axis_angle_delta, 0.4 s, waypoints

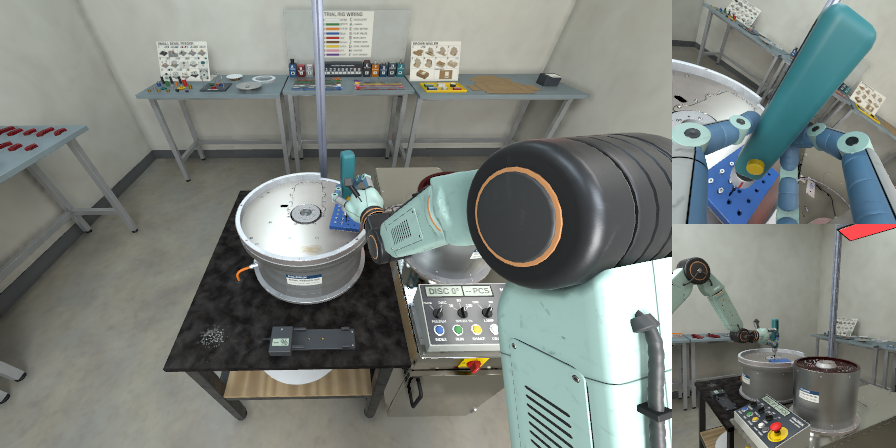R 662 157 322, 96 25 -11, 25 -97 1, 23, tips 0 -33 146, 8 11 141, -8 11 142. Base. Head -1 43. Camera 58 209 737, 74 -1 -68, -2 -100 0

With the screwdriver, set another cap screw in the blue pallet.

position: -0.1 -2.9 4.3; rotation: 0.20 -0.02 -0.98 0.6; gripper: 0.9; thumb: 0.0 3.9 -2.2; index: 0.2 -2.4 -0.7; middle: -0.1 -2.5 -0.7
base: 0.0 0.0 0.0
head: -0.1 -0.1
